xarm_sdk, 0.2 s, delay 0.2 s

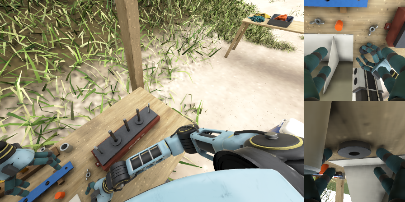R 189 216 26, -13 69 -71, -98 -18 0, 70, tips 19 -43 131, 19 43 131, -19 43 131, -19 -43 131. L 312 326 195, -33 -16 -93, 43 -90 0, 86, tips 19 51 131, 19 -51 131, -19 -50 131, -19 50 131. Base. Camera 124 -27 675, 59 -23 -77, -36 -93 0
right.set_servo_cartesian([189.4, 216.2, 26.3, -179.7, 44.6, -79.2])
right.set_gripper_position(529)
right.move_thumb(18.9, -42.9, 131.0)
right.move_index(18.6, 42.8, 131.1)
right.move_middle(-18.6, 42.6, 131.2)
right.move_ring(-18.6, -42.5, 131.0)
left.set_servo_cartesian([312.1, 325.7, 195.0, 179.8, 21.7, 25.6])
left.set_gripper_position(652)
left.move_thumb(18.7, 51.0, 131.1)
left.move_index(18.6, -50.9, 130.9)
left.move_middle(-18.6, -50.2, 131.4)
left.move_ring(-18.6, 50.4, 131.3)
base.move(0.0, 0.0, 0.0)

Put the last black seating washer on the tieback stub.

right.set_servo_cartesian([189.5, 216.6, 22.3, -179.2, 44.7, -79.1])
right.set_gripper_position(533)
right.move_thumb(17.9, -42.9, 131.0)
right.move_index(18.6, 43.5, 131.7)
right.move_middle(-18.6, 43.0, 131.2)
right.move_ring(-18.6, -42.8, 131.0)
left.set_servo_cartesian([279.3, 435.7, 164.3, 180.1, 15.7, 25.5])
left.move_thumb(18.7, 51.3, 131.2)
left.move_index(18.6, -51.4, 131.1)
left.move_middle(-18.6, -50.5, 131.4)
left.move_ring(-18.6, 50.7, 131.2)
